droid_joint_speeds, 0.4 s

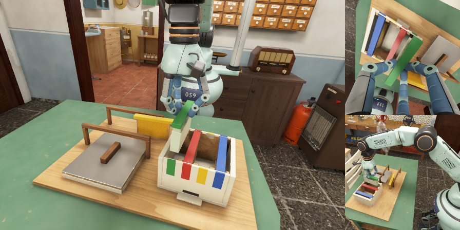R joints 5 44 62 5 68 94, 634 -33 202, 1 7 -100, -17 -98 -7, 15, tips 0 -22 146, 8 9 143, -9 9 143. Torso joints 311. Base. Camera 1016 -17 391, -88 -9 -47, -14 99 7

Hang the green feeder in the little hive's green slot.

[0.01, 0.06, 0.01, 0.00, -0.06, -0.05, 1.00, 0.000, 0.000, 0.000, 0.000, 0.000, 0.000, 0.000, 0.000, 0.000, 0.000, 0.000, 0.000, 0.000]
